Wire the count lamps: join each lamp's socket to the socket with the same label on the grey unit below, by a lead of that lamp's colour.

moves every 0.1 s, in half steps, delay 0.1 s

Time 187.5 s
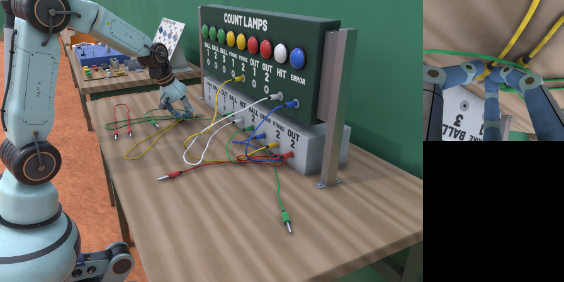C525 R472605534535590525434505575004t500479645i501501644m493501647e398510460

R505412468500514502500t500525486i470482470m537482465
R518410465500516500500
R524414464498514500500t500529483i466480464m540480459
R532416464498514500500t500532480i464479458m543478453
R538422467500514500500t500535476i462477451m545477446
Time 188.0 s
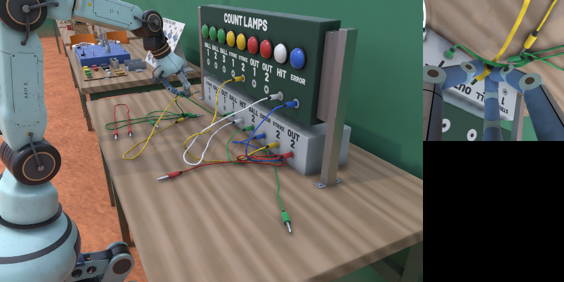C525 R473581525537591521443505582004t500479645i502501645m493501647e390508452

R545436473500514500500
R547456481498510500500
R542482494498506500500
R530502502500504500500
R516506503
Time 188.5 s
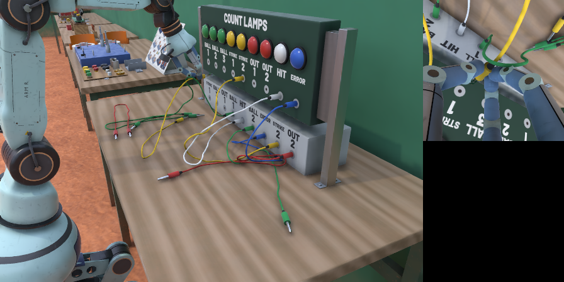C525 R485567519539591516451505587004t500479645i501501644m493501647e392509455

hold
R500502500500500498500t500533478i463478456m543478450
R500500500t500528483i467481465m540480460
Rt500525486i470482470m537482465
R502500502
